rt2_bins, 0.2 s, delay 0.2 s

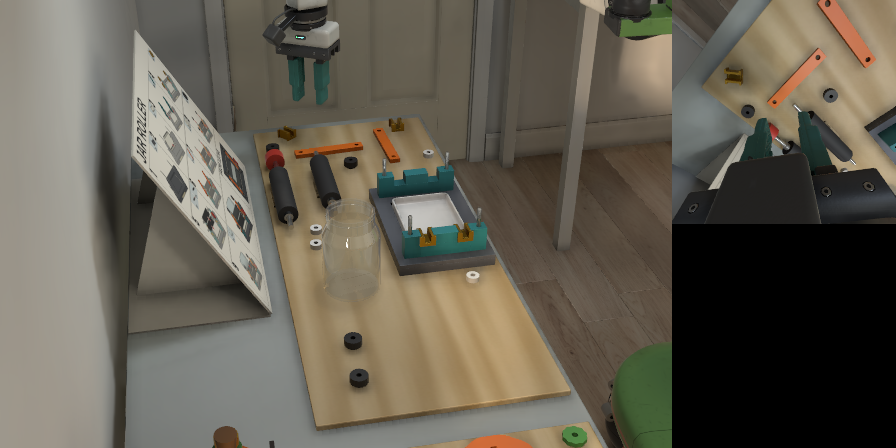R 821 -184 125, 0 1 -100, -88 47 1, 32. Base. Camera 884 1283 796, -6 -84 -54, -100 8 -3

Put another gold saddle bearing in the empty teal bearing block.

0 138 109 106 129 127 107 159 128 128 128
